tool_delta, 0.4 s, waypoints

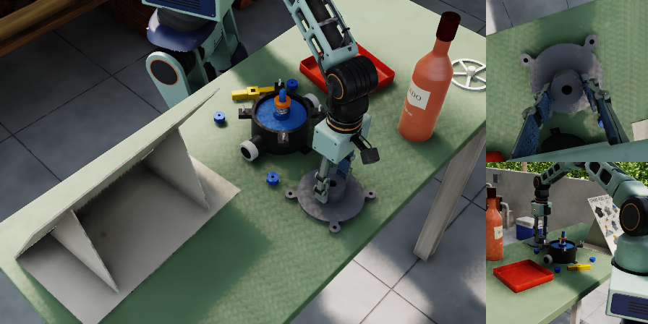R 178 948 738, 0 100 -1, -70 -1 -71, 52. Camera 992, 0 77 64, 100 0 0

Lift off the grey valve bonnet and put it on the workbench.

R500500507500500500518
